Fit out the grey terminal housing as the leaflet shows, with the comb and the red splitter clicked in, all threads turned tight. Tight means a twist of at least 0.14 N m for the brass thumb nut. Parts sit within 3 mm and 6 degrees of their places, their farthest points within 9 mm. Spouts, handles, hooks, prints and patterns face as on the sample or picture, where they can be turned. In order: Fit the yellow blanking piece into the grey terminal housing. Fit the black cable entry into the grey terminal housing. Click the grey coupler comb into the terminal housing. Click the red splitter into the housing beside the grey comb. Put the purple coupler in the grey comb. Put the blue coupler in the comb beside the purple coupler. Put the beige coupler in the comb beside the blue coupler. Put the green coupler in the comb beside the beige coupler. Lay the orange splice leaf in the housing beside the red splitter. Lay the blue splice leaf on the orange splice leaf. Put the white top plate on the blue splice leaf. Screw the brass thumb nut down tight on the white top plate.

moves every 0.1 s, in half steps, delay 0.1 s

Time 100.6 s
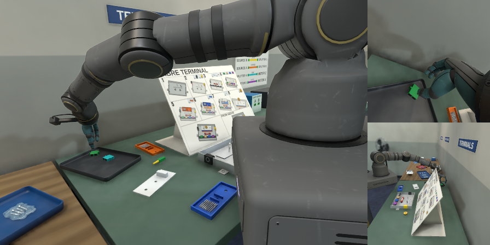C516 R417563427497599514480486597038t512514604i520565606m506565605e483494349

R500524506
R504520499
R507514493
R512508489
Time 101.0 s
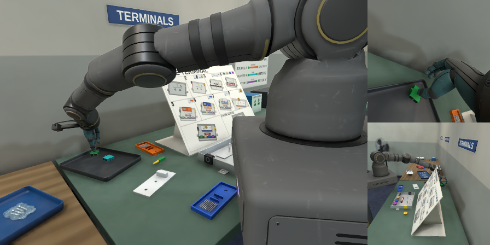C516 R417567428496598518480481596038t512514604i520565606m506565605e484498349

R515504486
R515504486
R515502484t501498501
R512492489
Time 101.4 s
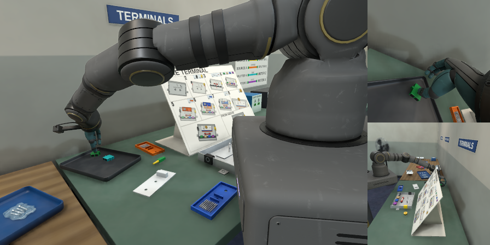C516 R418567426496598519480481596037t512516604i520565606m506565605e483497345

R510482490
R505476490494500497500t500497500
R503476486486500497500t500499500
R502482482479500495500t499500500
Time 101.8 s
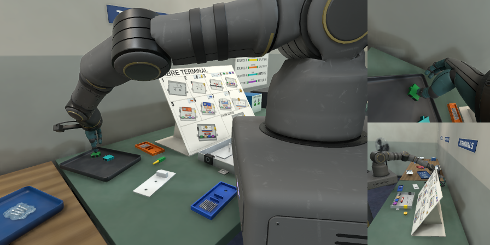C516 R420565425496598518480481596039t513514605i520565606m506565605e482494342

R503488480473500495500
R503492480476500495500t500501500
R502494485480500497500
hold
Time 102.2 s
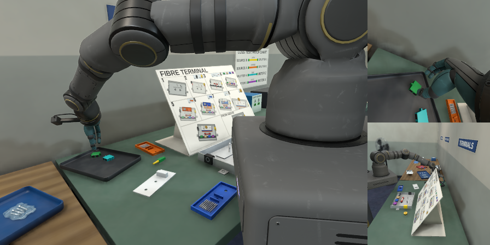C516 R420563421499600506480493598039t513513605i520565606m506565605e482488344

hold
hold
hold
hold
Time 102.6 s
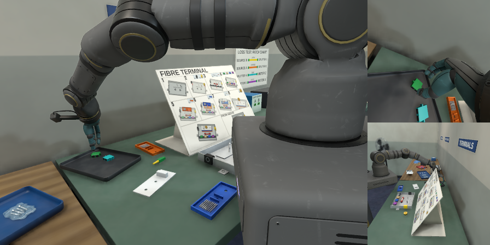C516 R420563420499600501480499598038t513514605i520565606m506565605e483486346

hold
hold
R503500500
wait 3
R499512499499498499500
R497526500499496499500
R497534500
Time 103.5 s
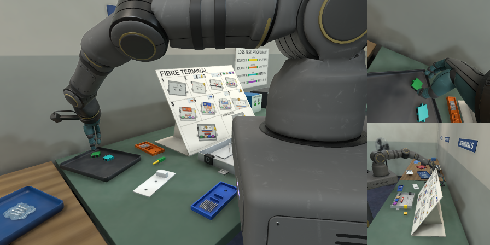C516 R421563420499600501480499598038t513514605i520565606m506565605e483486346

R497534500
R500530500
R500526500t500503500i500497500m500498501
Rt500506500i500494500m500496501
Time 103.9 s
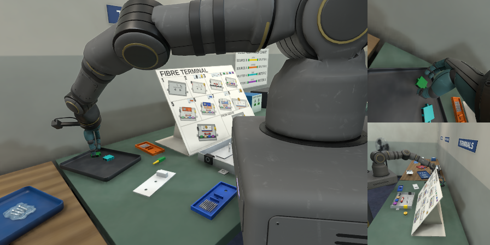C516 R420568420500600501478499598038t513514605i520565606m506565605e483490347

Rm500495500
Rt500505500i500494500m500494500
Rt500505500i500494500m500494500
Rt500505500i500494500m500494500
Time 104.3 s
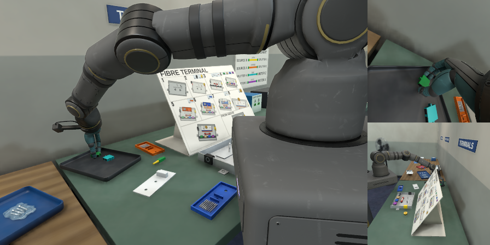C516 R420570420500600501478499598028t513518605i520559606m506560605e483491348

Rt500506500i500494500m500494500
Rt500503499i499498499m500499499
Rt500509497i499496498m500497498
Rt501515496i499494498m499494497
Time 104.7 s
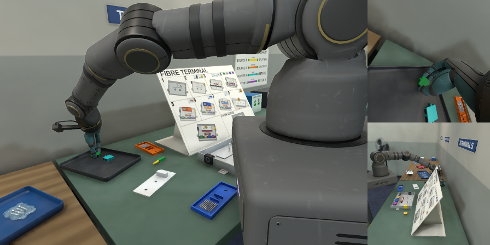C516 R420570420500600501478499598023t513520605i521555606m506556606e483491348

Rt501519495i499492498m499492497
R500496500
R500476500i499491497
R503452500
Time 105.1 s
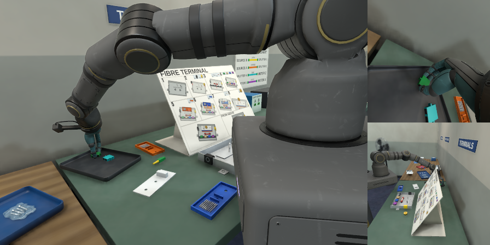C516 R420570419500600501478499598021t513522605i520555605m505556605e483491348

R510424499500506500500
R523410495500514500500
R541422489500528500500
R560444482500540500500
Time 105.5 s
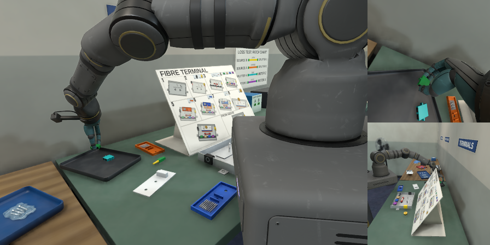C516 R421561419500600501481499598021t512522605i521555605m505556605e483484345

R573468478500548500500
R577482477500550500500
R580492477500552500500
R580496477500552500500
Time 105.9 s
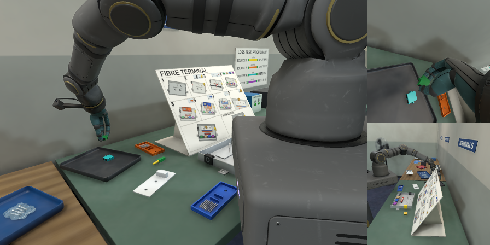C516 R431554416500600501503499600021t512522605i521555605m505556605e483478337

R580498477500554500500
R580500477499554499500e503504462
R580500477499554499500
R580500477499552499500
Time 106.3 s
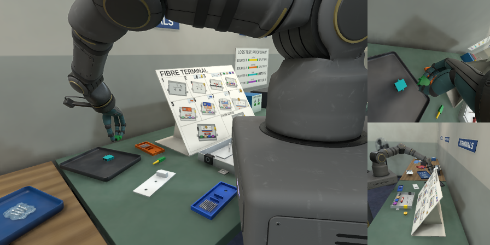C516 R443554413499600501531500595021t512522605i521555605m505556605e483476330

R580498477500552500500
R580498477501552499500
R580500477501552499500
R580500477500552500500
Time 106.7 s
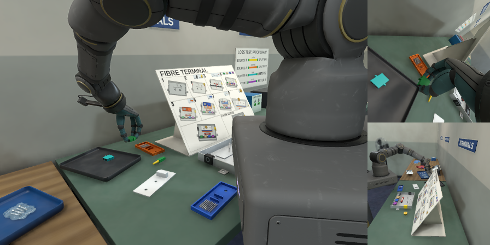C516 R456554409499600501556500583021t512522605i521555605m505556605e484476325

R579500479500554500500
R580498477500554500500
R580500477499554499500
R580500477499552499500t503517495i498491498
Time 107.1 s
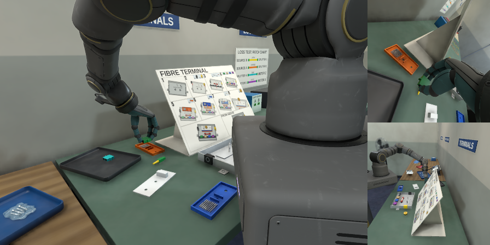C516 R468554405499600501577500564021t512522605i521555605m505556605e485475323

R580500477499552499500
R579498479500552500500
R580498477500552500500
R580500477500552500500
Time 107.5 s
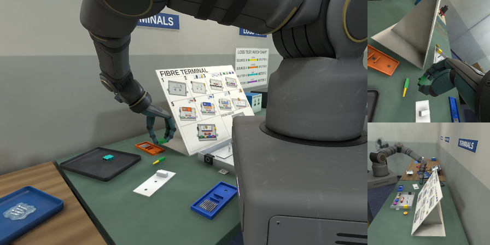C516 R481554401500600501592500540021t513522605i520555606m505555605e485474323

R580500477500552500500e500498503
R580500477500554500500
R580500477499552499500
R580500477499552499500
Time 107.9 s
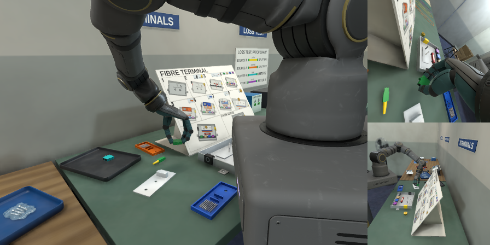C516 R493554398500600501599500512021t513522605i520555606m505555605e485473323

R577500477499552499500
R579498479501554499500
R580498477501554499500
R580498477500552500500t501517495
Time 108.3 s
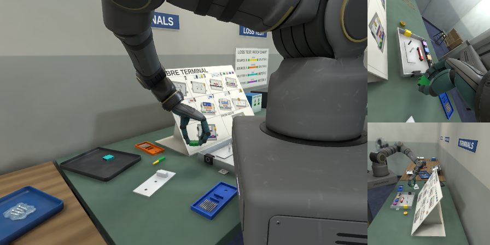C516 R505554394500600501599500484021t513522605i520555606m505555605e485472325

R580500477500552500500
R580500477500552500500
R579502476499552499500
R579504476499552499500
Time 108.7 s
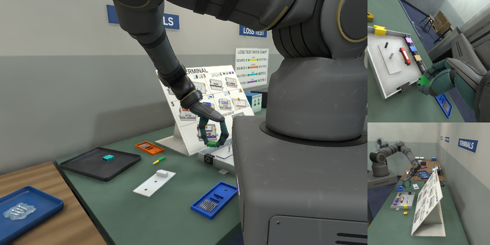C516 R518554391500600502590500457021t513522605i520555606m505555605e485470330

R579508476499552499500e496508545
R576516479500550500500
R564532481501542499500
R549548487500532500500
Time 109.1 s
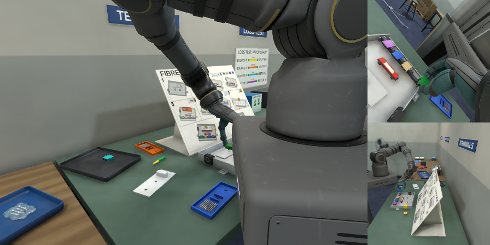C516 R530555387501600501575500434021t513522605i520555606m505555605e485471337

R530552491500520500500
R516546496
R504530499
Rt500517495m500493498
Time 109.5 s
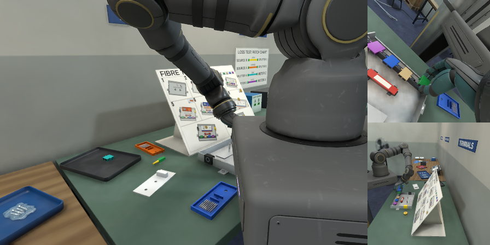C516 R536562385501600501565500424021t513522605i520555606m505555605e484475344

hold
hold
R500500500
hold
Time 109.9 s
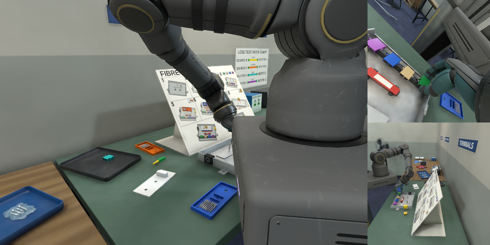C516 R536564385501600501564500424021t512522605i520555606m505556606e484476345

hold
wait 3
R500500503500502497500
R498500507497504494500
R497502508497506491500
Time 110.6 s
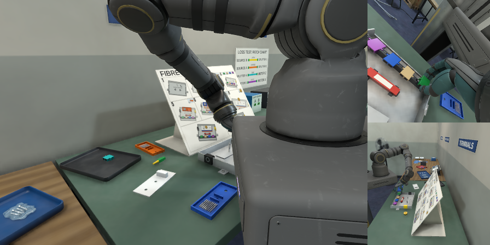C516 R536564385502600501564500423021t511522604i520555606m505556606e484476345

R497504506
R498506504t503516495i499490497m500492497
R499510501
R500512500
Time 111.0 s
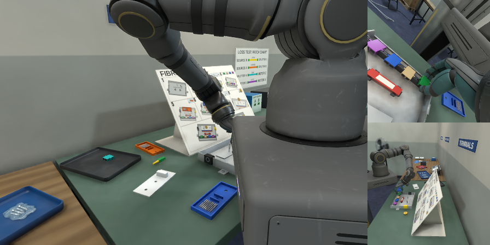C516 R536565386505600500562497422021t512522604i520555606m505556606e484478346

R500514500
R500516500
R500518500
R500516503
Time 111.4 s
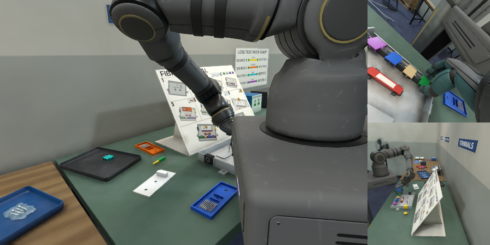C516 R536567386505600500562497422021t512521604i520554605m506556605e484479347

hold
R499506501
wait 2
R499502501t502509498i499495499m500496499
R499498501t499500500i500499500m500499500
Rt500499500i500501500m500501500
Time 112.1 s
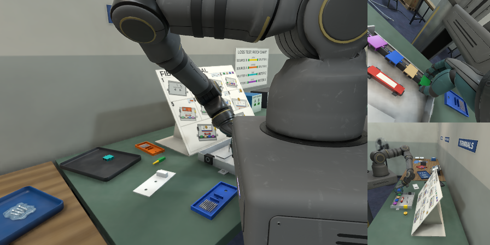C516 R536568386505600500562497422021t512521604i520555606m506556605e484479347

Rt500498500i500502500m500502500
Rt500498500i500502500m500502500
Rt500497500i500503500m500503500
Rt500495500i500507500m500506500
Rt501497500i500506500m500505500
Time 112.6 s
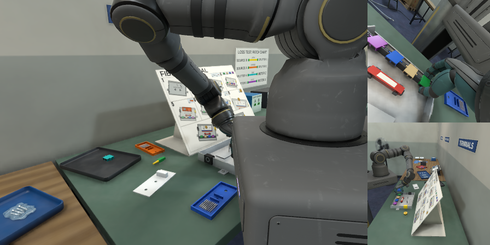C516 R536568386505600500562497422028t512518604i521558606m506559605e484479347

hold
R500496500i499501500
R500478500
R497454500t500498500i500502500m499502500
